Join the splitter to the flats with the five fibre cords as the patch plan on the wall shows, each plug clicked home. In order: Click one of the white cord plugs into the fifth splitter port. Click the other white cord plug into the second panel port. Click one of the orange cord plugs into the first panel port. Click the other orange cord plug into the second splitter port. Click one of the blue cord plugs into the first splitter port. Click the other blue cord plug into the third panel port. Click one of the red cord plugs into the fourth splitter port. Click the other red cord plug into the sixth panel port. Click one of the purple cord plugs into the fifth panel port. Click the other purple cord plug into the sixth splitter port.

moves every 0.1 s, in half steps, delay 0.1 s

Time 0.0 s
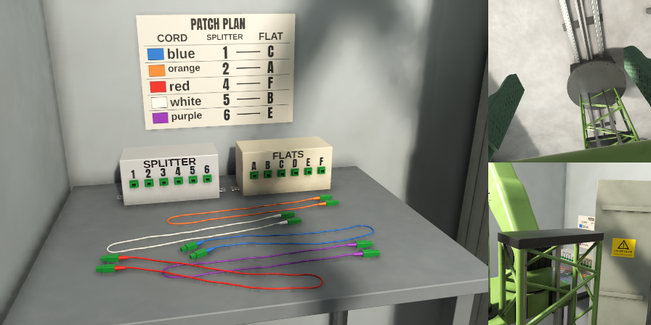C519 R570545276500600500481500598104e618377289

hold
B502500497
B506500491
B512500481
B518500471
B524501462
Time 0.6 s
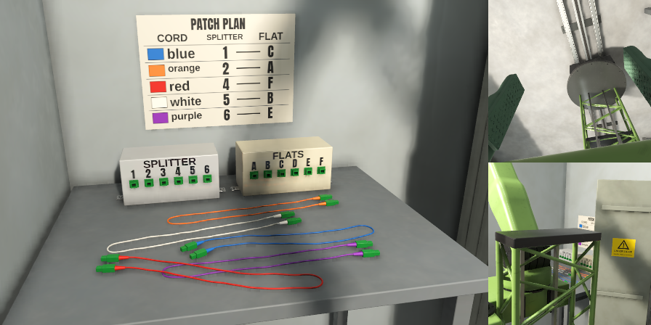C519 R565545281500600500485500599104e614377292

B530502454
B536502446
B541504439
B545508433
B549511428
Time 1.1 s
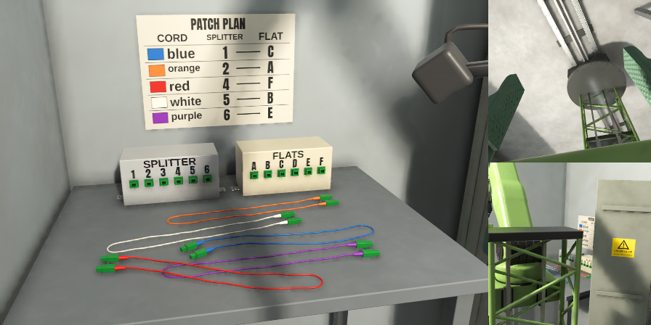C519 R542545311500600500505500600104e594377311

B552513424
B553517421
B553521419
B552524419
B550527420
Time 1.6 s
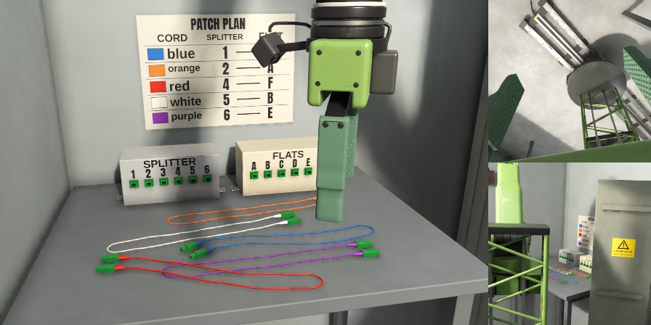C519 R518545355500600500534500594104e568377340

B547529422
B543531425
B538531428
B534530433
B528528440
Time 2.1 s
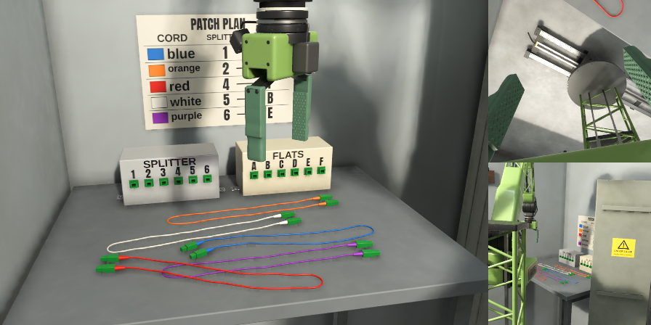C519 R509545394500600500559500581104e552377367

B523526447
B519523455
B514519463
B510514472
B507509482
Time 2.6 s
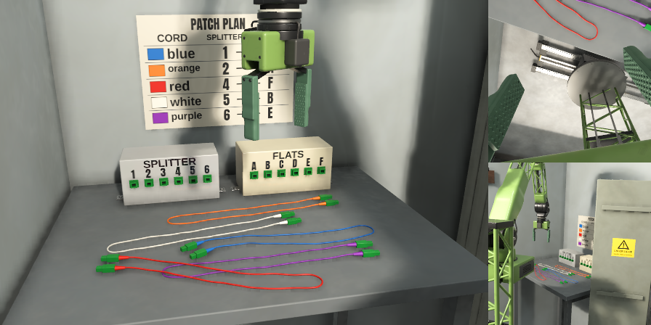C519 R510545415500600500572500569104e548377382

B503505491
hold
hold
hold
hold
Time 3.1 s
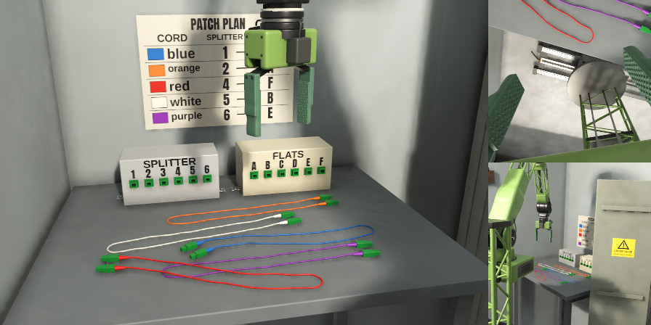C519 R511545417500600500574500567104e547377384

hold
hold
R500510510500510500496
R502520522500520500491
R503530534500528500500
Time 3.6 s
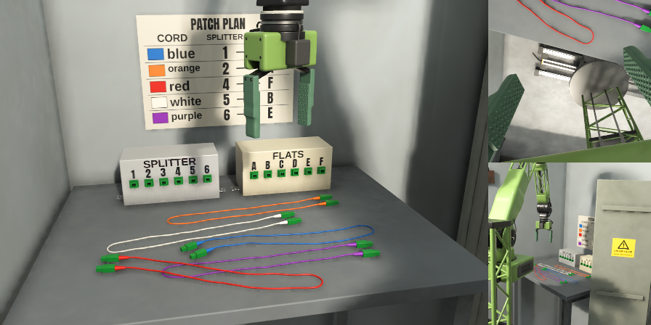C519 R511547419500600500577500564102e547378385

R503536540500534500492
R505538542500538500500
R503540544500538500493
R503540544500538500500
R503540544500538500494
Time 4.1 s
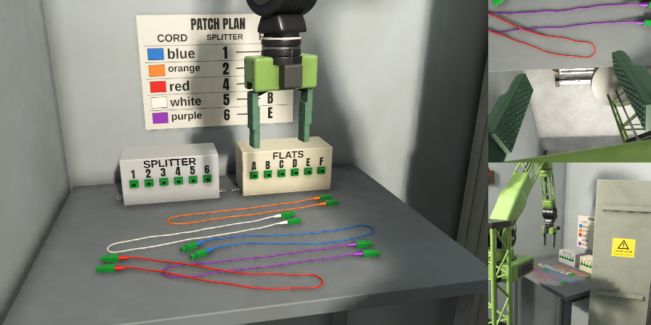C519 R512557430500600500594500535082e544386396

R505540544502538500500
R505538544502538500494
R503540542500538500500
R501540544500538500494
R505540544500540500500
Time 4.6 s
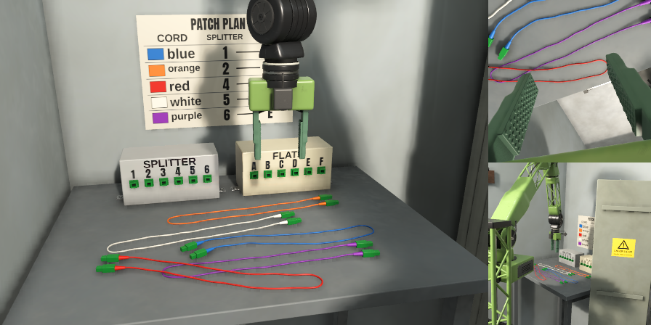C519 R513567442500600500600500499068e541396408

R505538544502540502494
R503540542502538500500
R503538542500538500494
R503540544500538500500
R505538544500538500494
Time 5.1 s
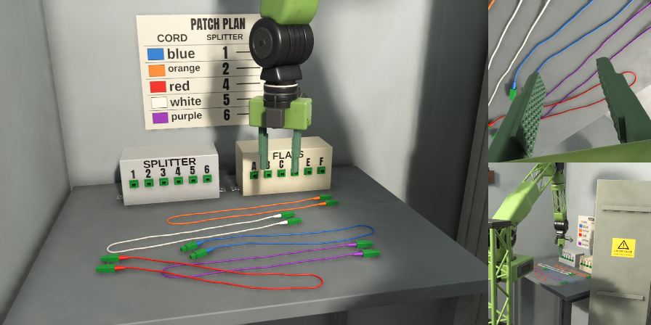C519 R514578453500600500593500463052e540406419

R503540542500538500500
R503540544502538500494
R505540544502538500500
R503538544500538500494
R505538544500538500500
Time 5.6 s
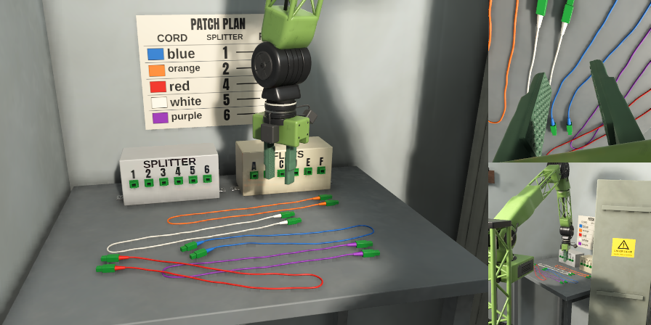C519 R515589465500600500574500432037e540418429

R503538544502538502495
R503536538502534500500
R503532534500530500500
R503526526500524500500
R502516520500518500500
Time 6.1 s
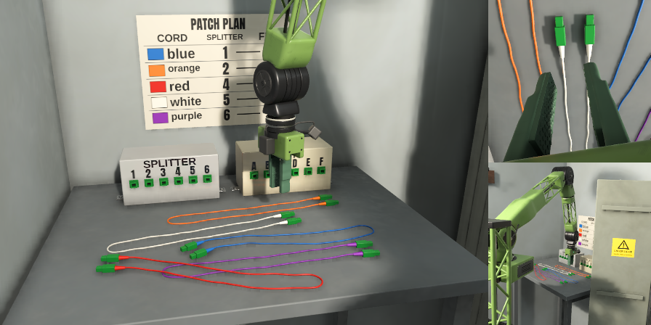C519 R516599476500600500548500412029e541428438

R500508510
R500504504502502500497
hold
hold
hold
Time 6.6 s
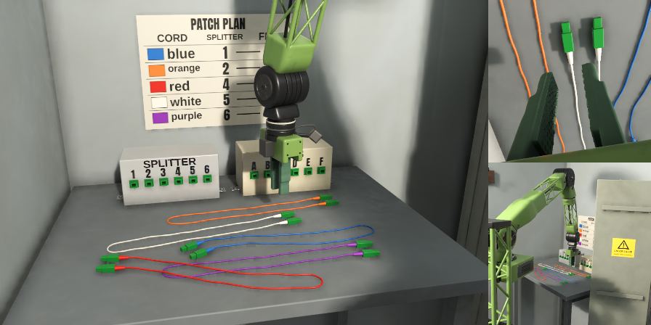C519 R516600478500600500543500410026e541431440

hold
R506516502498508500500
R512534504498514500500
R514550506500514500500
R510552504500512500500
R506548502500508500500
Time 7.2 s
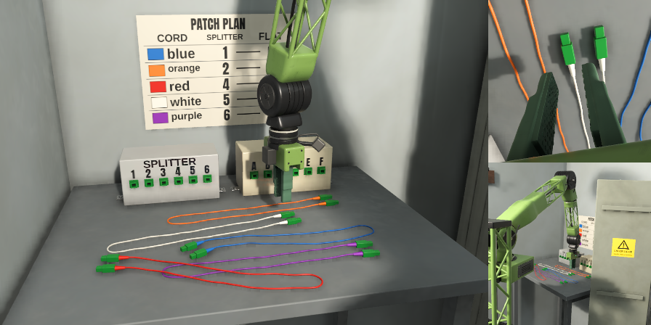C519 R518607479500600500536500407026e541436443

R502540500
R502530498
R500520500
R500512500
hold
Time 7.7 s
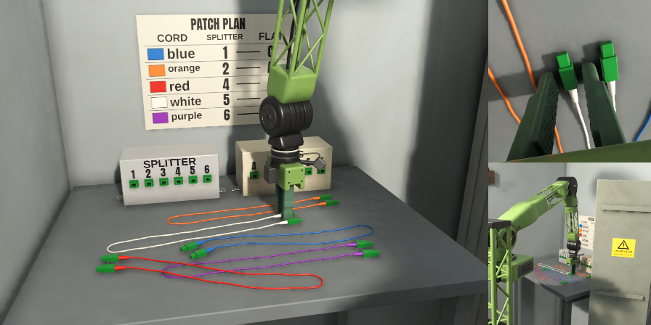C519 R519617479500600500533500406026e539444447

R500500500
R500500500500500500475
hold
R500502500
hold
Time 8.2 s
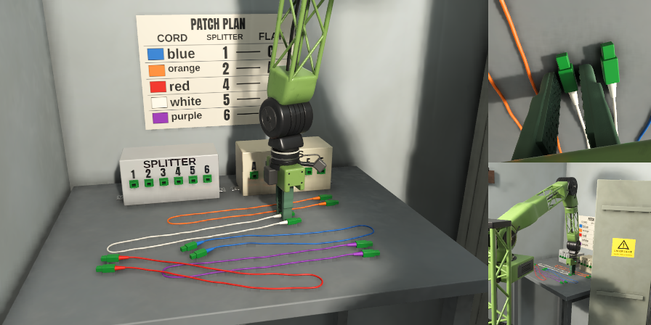C519 R519617479500600500533500406015e539445447

hold
hold
hold
hold
R500480500
R500456500
